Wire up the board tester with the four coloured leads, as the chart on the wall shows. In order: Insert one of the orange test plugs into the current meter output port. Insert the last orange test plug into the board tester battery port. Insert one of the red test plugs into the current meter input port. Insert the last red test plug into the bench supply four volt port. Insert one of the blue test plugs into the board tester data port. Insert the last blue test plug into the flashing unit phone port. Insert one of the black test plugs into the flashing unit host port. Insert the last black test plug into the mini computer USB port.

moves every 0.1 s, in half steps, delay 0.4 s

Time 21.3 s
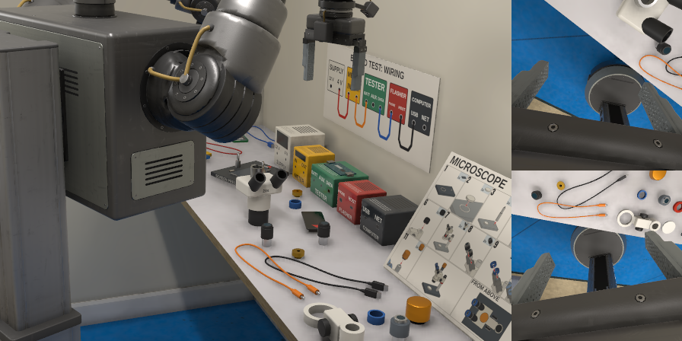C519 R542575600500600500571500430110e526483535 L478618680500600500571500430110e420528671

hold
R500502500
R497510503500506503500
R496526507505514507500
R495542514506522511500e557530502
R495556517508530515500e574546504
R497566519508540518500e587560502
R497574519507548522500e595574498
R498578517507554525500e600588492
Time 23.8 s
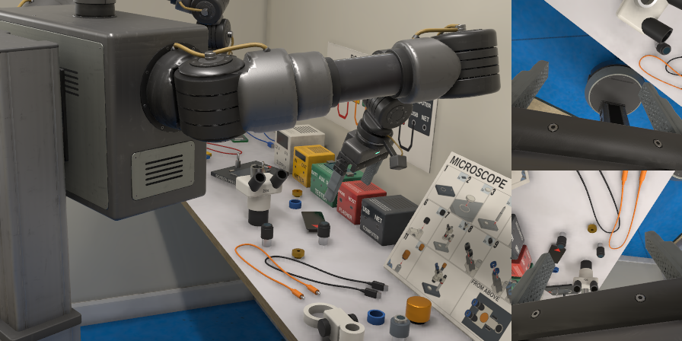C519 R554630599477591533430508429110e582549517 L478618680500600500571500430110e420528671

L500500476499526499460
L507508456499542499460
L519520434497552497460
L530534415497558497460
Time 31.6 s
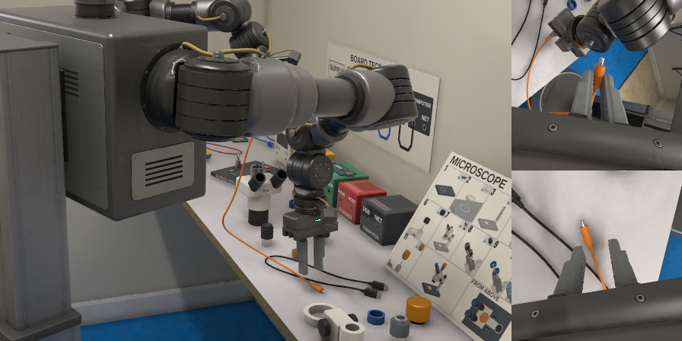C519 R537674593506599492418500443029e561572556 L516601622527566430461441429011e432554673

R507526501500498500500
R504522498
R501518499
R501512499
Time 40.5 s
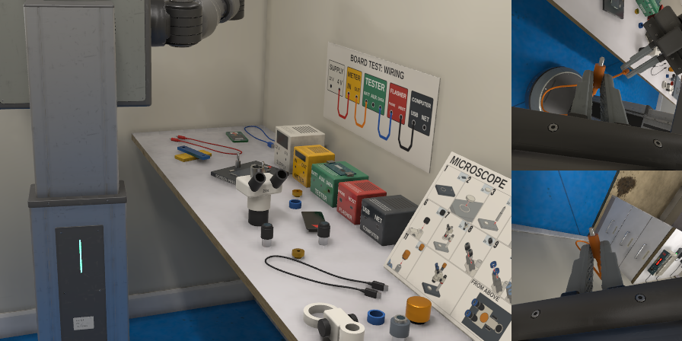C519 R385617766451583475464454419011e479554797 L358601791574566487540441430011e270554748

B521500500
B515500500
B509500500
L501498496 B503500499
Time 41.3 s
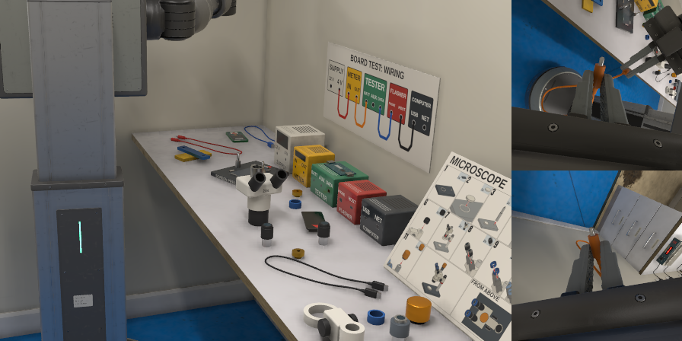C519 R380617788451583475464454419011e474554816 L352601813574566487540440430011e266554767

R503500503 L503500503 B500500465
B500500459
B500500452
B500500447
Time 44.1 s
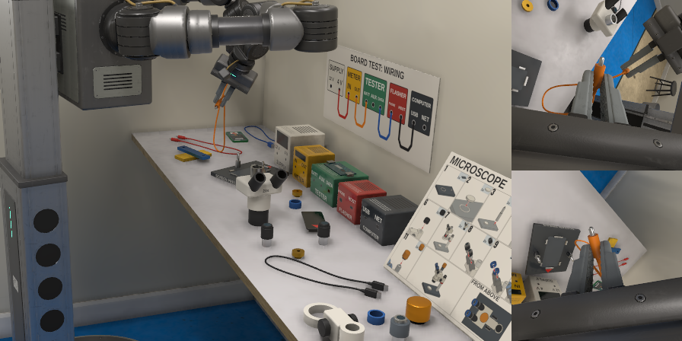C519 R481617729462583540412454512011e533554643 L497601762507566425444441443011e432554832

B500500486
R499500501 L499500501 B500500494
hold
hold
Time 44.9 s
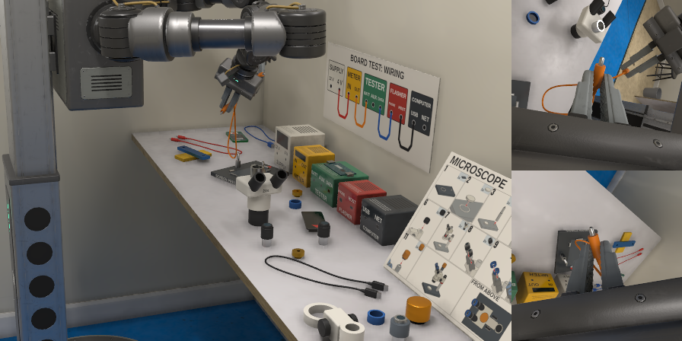C519 R485617718468583545414454523011e528554629 L505601749499566425438441449011e446554827

hold
hold
hold
R496486499497506503500 L499480499506494505500
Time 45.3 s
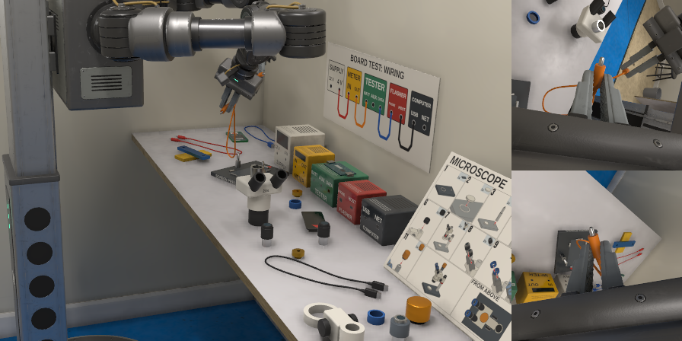C519 R485617718468583545414454523011e528554629 L505601749499566425438441449011e446554828

R491472498494516510500 L497462497515488510500
R491468498486534519500 L502464494522480514500
R493472499479550527500 L511480494527476518500
R494480500474562536500 L518500495529472518500
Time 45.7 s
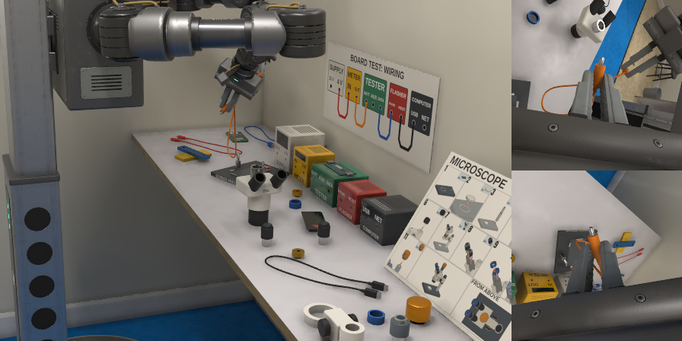C519 R485616718468583545415454525011e528553629 L505599749499567426440440447011e446553827

R497488503471568539500 L524516497531470517500
R500492506471570539500 L527528497529470515500
R500494506471570539500e499494504 L527534497528468514500
R499498507468570539500 L528542495528468511500e531472447
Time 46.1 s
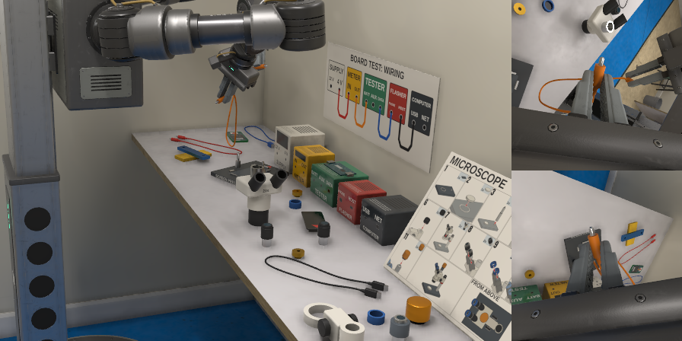C519 R483610718467583544439445558011e527550630 L507595748502580440458446427011e451543821

R501500508468570539500 L528546495527468508500e531474444
R502504507468570539500 L530550497526468507500e533492444
R503506505470570537500 L530556497524468506500
R505506507470570537500 L531560498524470506500
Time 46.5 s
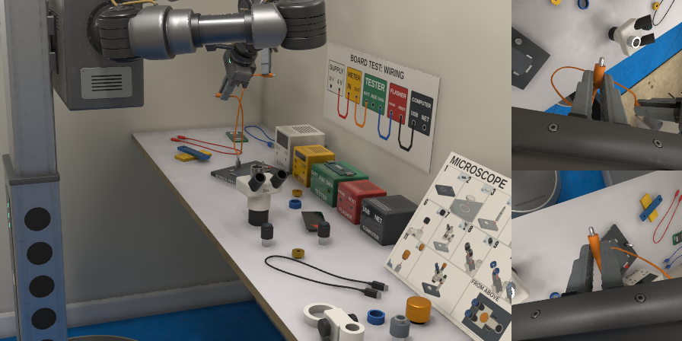C519 R483609719465583543494452588011e527549631 L513602747504591458482460410011e458538811

R503506508468570539500 L531564498524472503500
R503508508467570537500 L531566495523472501500
R503510508467570537500 L530570497521472500500
R504510511467570537500 L530576497520474499500
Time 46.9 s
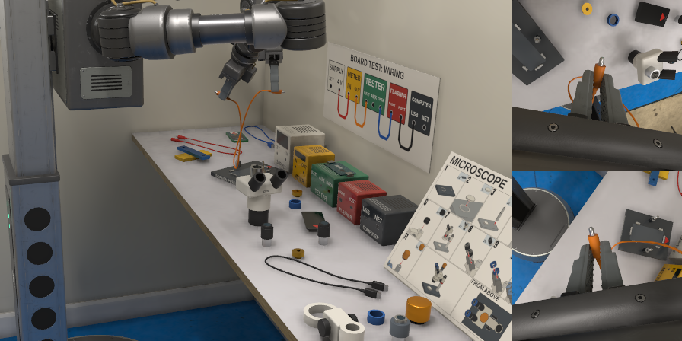C519 R484610721464583542551480584011e528551633 L519614747507597478506477403011e465539798

R504510511465568536500e502504513 L531582495518476497500
R505508510467568535500 L529590494514480496500
R505508510467570535500 L528596495510486498500
R504508511469562532500 L524596494
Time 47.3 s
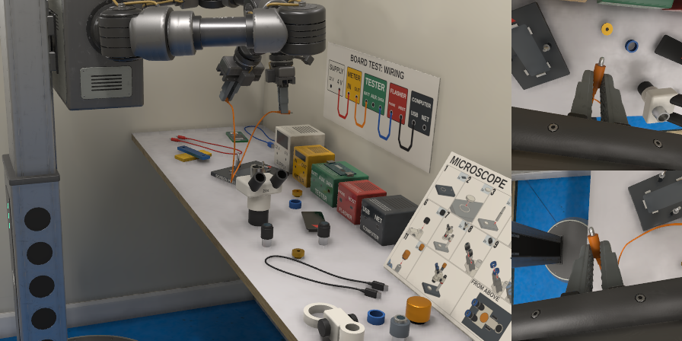C519 R484612723462583541587517547011e528554635 L526630746508600495527493404011e472547784

R504506511476550527500 L518594495501498499500
R501502508485532516500 L511580496
R500500506493514507500 L506560500
L501532499
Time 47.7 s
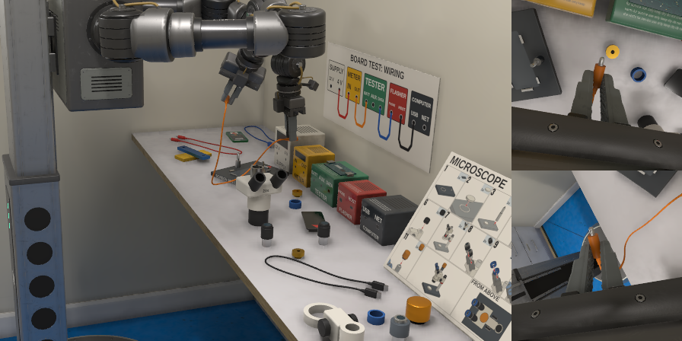C519 R485614725461583540589545494011e528555638 L532650745509600504537500407011e476561771

hold
R500500500500500500500
hold
hold
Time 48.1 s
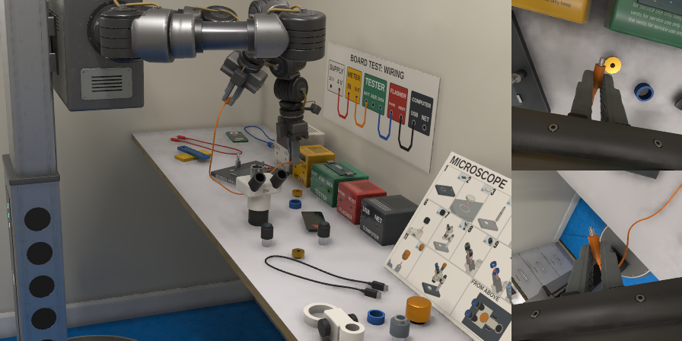C519 R486614726460583540583551478011e528557639 L534663745510599504537500407011e476571766

L497518521
L494536540
L493544550
L496540547
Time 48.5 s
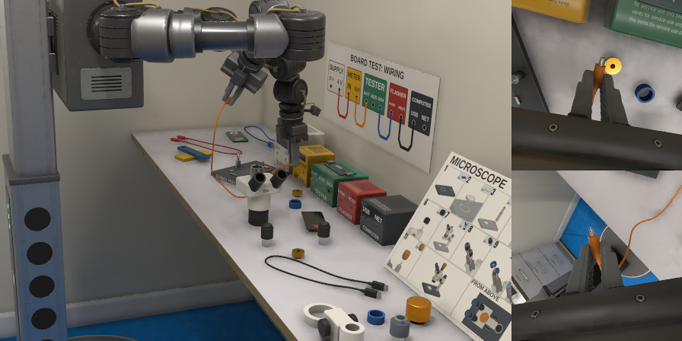C519 R486614726460582540583551478011e528557639 L534663745510599504537500407011e476571766

L499532537
L503520524
L507508514
L510502506
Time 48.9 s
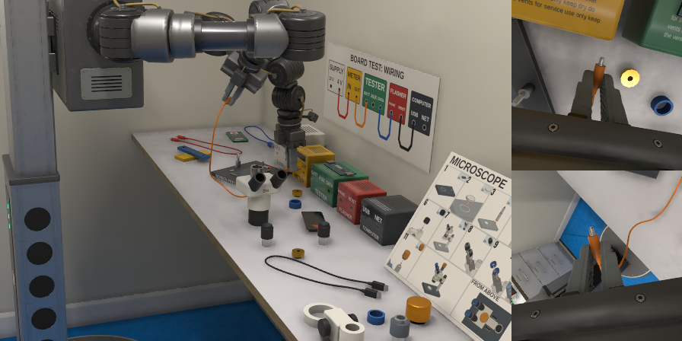C519 R486614726460583540583551478011e528557639 L533671754510599504537500407011e474577772

L512500505
L513500506
L517502507
L519500506
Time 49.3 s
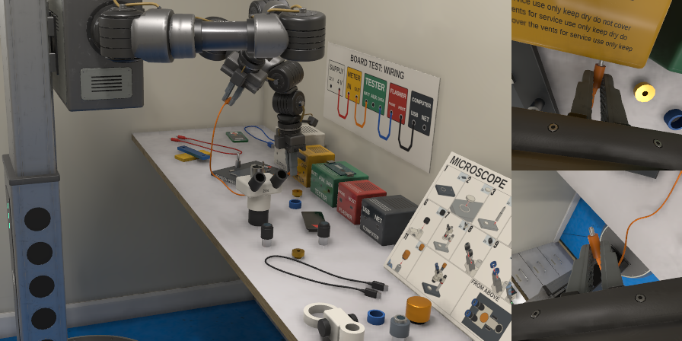C519 R486614726460583540583551478011e528557639 L534674758510599504537500407011e474579771

L515500508
L513500506
L513500506
hold
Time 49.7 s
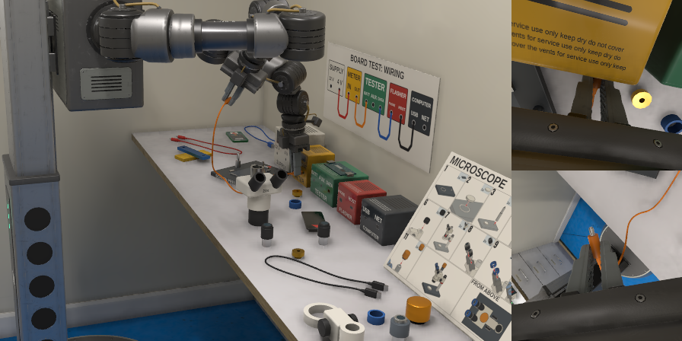C519 R485614726460583540583551478011e528557639 L536674759509600503537500407011e474581764

hold
L518504510e499508477
L525502511e496516456
L525500511e497514468
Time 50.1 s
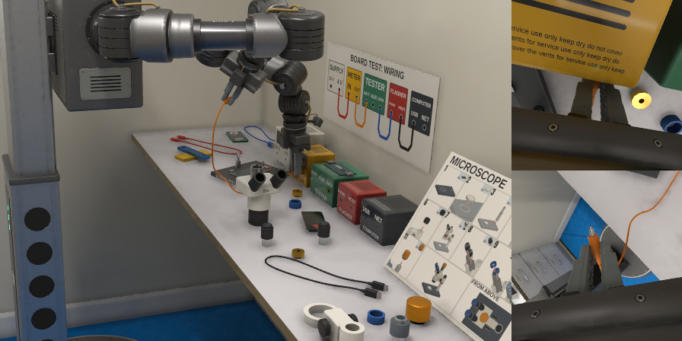C519 R485614726460583540583551478011e528557639 L536674759508600503537500407011e474582762

Le499506489
hold
hold
L505506507e505492531
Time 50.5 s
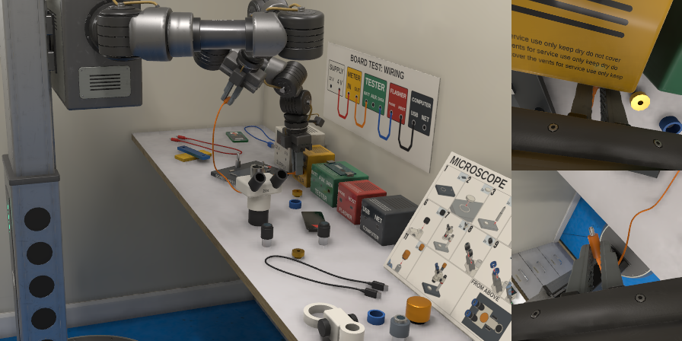C519 R485614726460583540583551478011e528557639 L538674759508600503537500407011e474584757

L497502503e505482555
L497500500e502486540
Le501494514
R497498500
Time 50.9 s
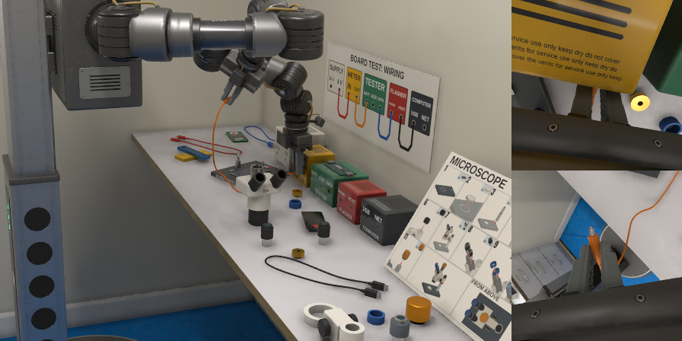C519 R485614726460583540583551478011e528556639 L538674759509600504537500407011e474583759

hold
hold
L500498500
L501498501500500500518
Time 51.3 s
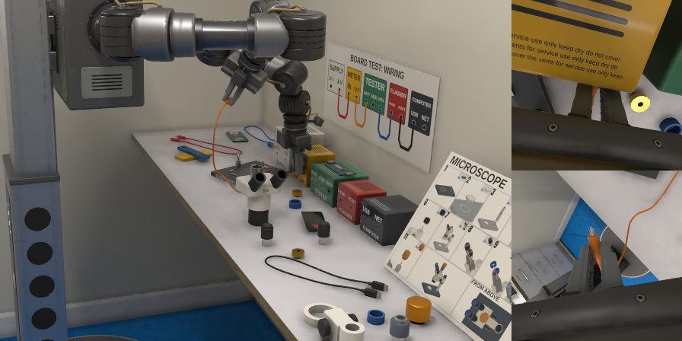C519 R486614726460583540583551478011e528556639 L538674759510599504537500407011e474581764

hold
hold
hold
hold
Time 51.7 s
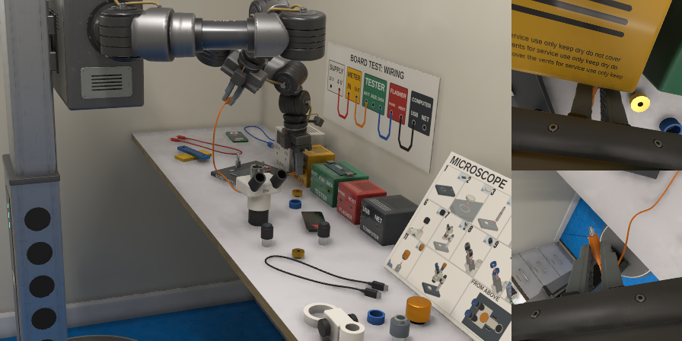C519 R486614726460583540583551478011e528556639 L538674759510599504537500407011e474581763

hold
L496498499
L481478494500500503500
R503504503499502499500 L471452490499500501500
R524524516490510496500 L473436495497502497500
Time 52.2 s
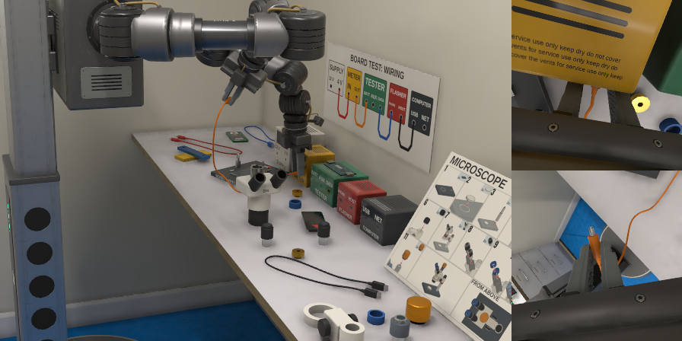C519 R486614726460583540583551478011e528556639 L538674759510599504537500407029e474581763

R547546528481520494500 L477434501497506495500
R568560538474530490500 L480440514494508495500
R582564543468540488500 L480444528493510493500
R586562544466548484500e483486595 L481452539490512491500
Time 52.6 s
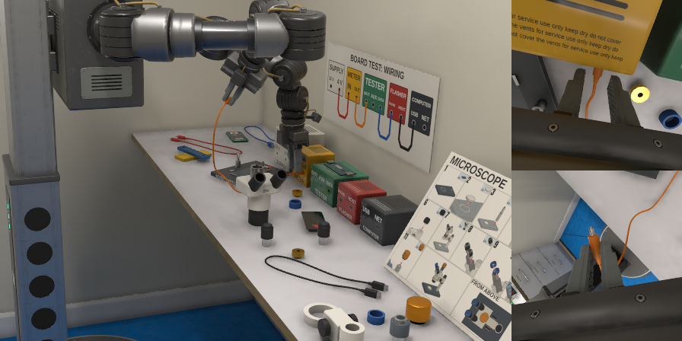C519 R487615727461583539583550476011e528557641 L534668758510599504537500407029e474574777

R585560543466550481500 L482458548491514489500
R583558542469552478500 L479464557491514489500e456476589
R582562540473552476500 L483466562491514489500e451476585
R580568539477550474500 L480470571491514489500e446480586
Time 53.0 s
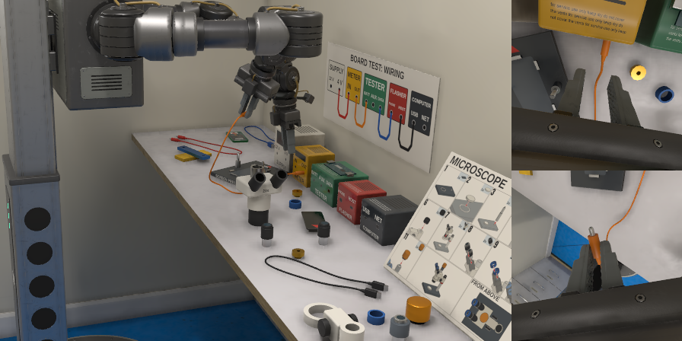C519 R502628735475592529576537447011e526556658 L530655762515599499531494405029e469566795

R576574538481544476500 L479468575491512489500
R560580532486530482500 L479468575492510491500
R543580524494516489500 L480470568494510492500
R525568514 L483472552
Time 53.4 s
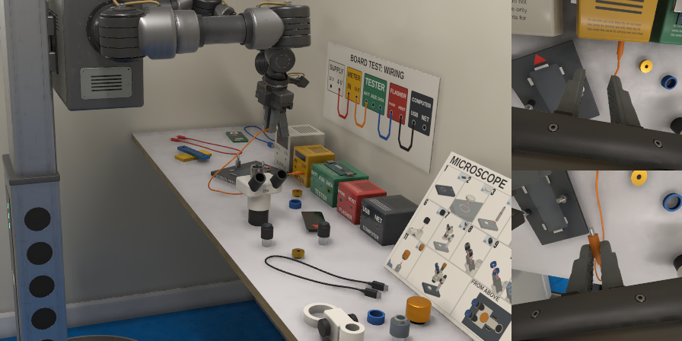C519 R519641744497599513554512417011e519558679 L525647774523597490520486403029e458561814

R514554505 L488476535
R506530500 L494486516
R501510499
hold
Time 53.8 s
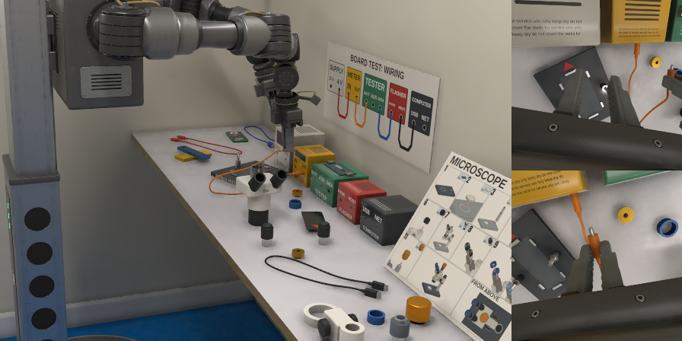C519 R531659750509600503537500407011e510569693 L520640791529594483511479403029e447558827

R499500501 L500500500
hold
hold
hold
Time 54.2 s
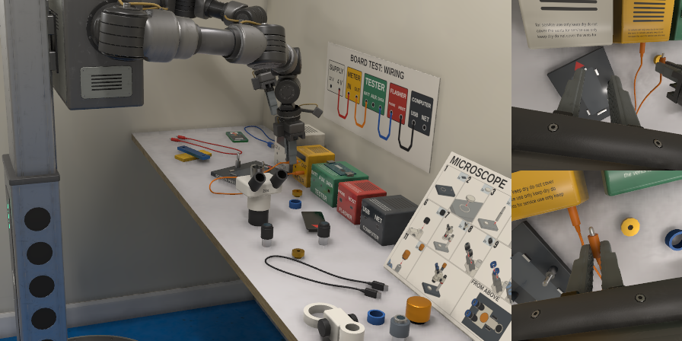C519 R532663750510599504537500407011e509572694 L520638793529594483511480403029e445557828

hold
hold
R510518482500502500500
R522536466 L500500497
R529542459
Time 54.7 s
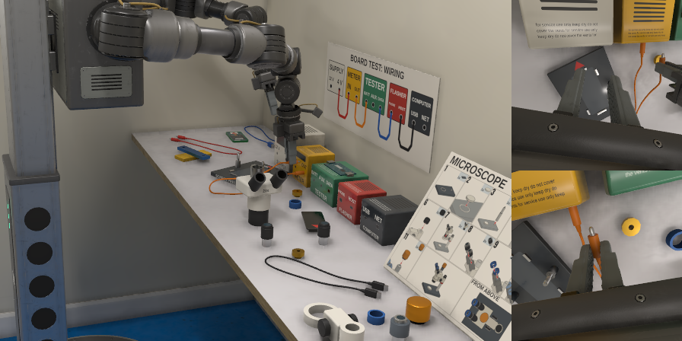C519 R532663751510599504537500407011e509572694 L520638793529594483511480403029e445557828

R529538461
R522530472
R516520485
R514508496 L499498501
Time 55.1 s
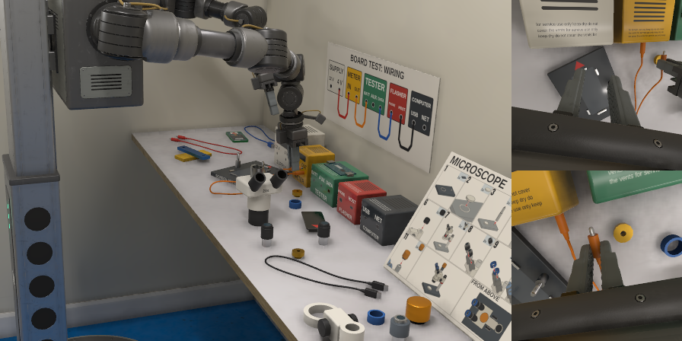C519 R537670744510599504537500407011e512575690 L520638793529594483511480403029e446557828

R513502501
R511500502
R513500503
R516500506
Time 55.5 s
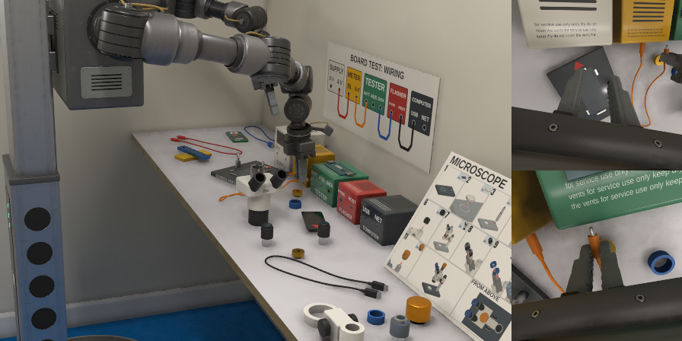C519 R540674741510599504537500407011e512579688 L520638793529594483511480403029e446557828

R519500509
R517500507
hold
L504504501500500500500
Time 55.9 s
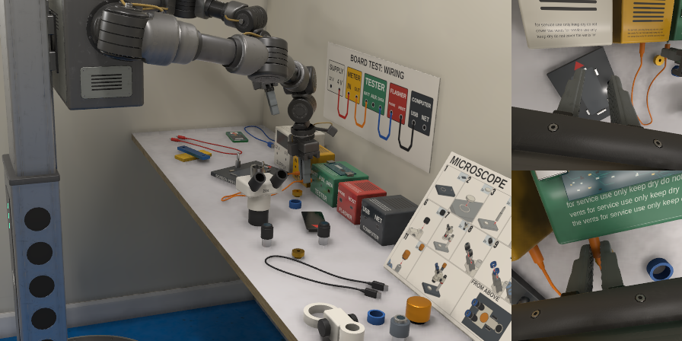C519 R543674742509600504537500407011e510579690 L520638793529594484511480403029e446557828

hold
hold
R520502507501502496500
R526502510
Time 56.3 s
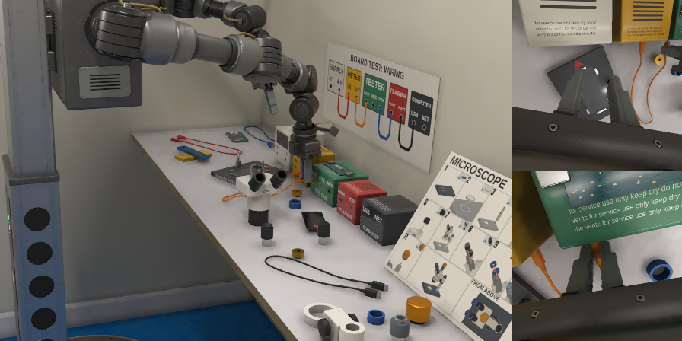C519 R543674742508600503537500407011e508580693 L520638793529594484511480403029e446557828

R526502510
hold
hold
hold
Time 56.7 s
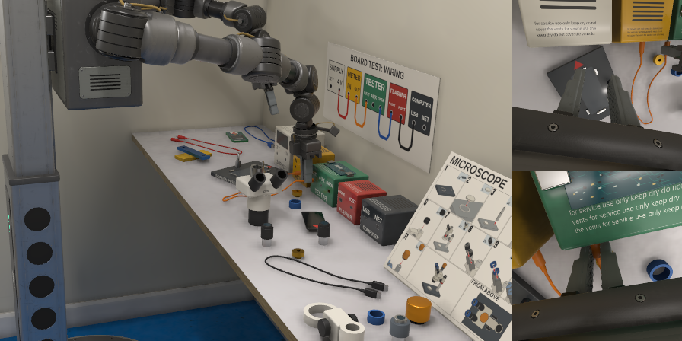C519 R544674742508600502536499407011e506581695 L519638793529594484511480403029e446557828

R507502504
R499502499
R496500499
hold
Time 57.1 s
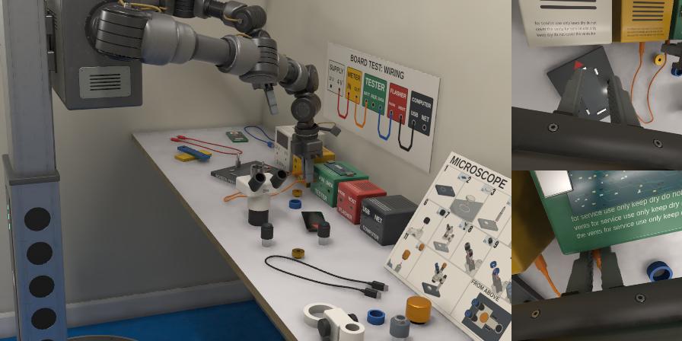C519 R544674742508600502536499407011e506581696 L519638793529594484511480403029e446557828

hold
hold
R499500501
R501500501500500503518
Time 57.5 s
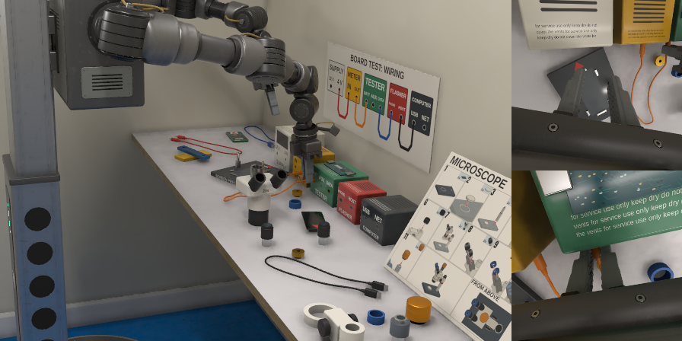C519 R544674742510599504536500407011e509580692 L520638793529594484511480403029e446557828

hold
hold
hold
R497496497
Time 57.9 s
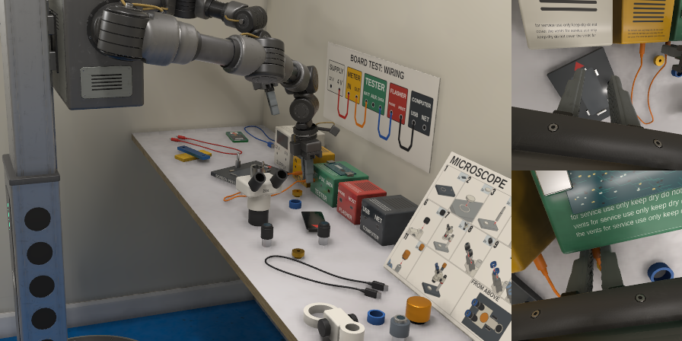C519 R544674742510599504536500407011e508580693 L520638793529594484511480403029e446557828

R483474493e526472470
R471450488501498499500e544452453
R470432489503494503500
R474426496506488508500
